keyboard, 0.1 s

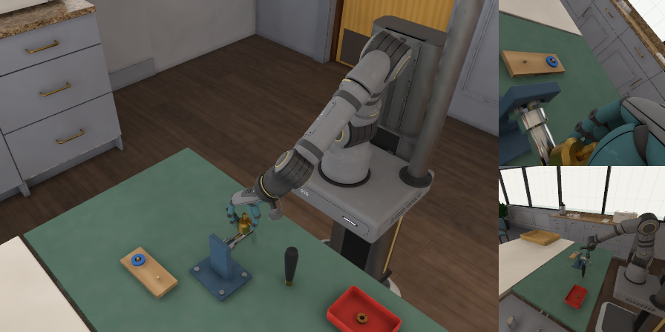R -11 777 726, -1 100 -1, -92 0 38, 26, tips 16 18 105, 21 56 106, 5 57 105. Base. Camera 899, 0 64 77, 100 0 0

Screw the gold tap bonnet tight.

> f1 q3 x15
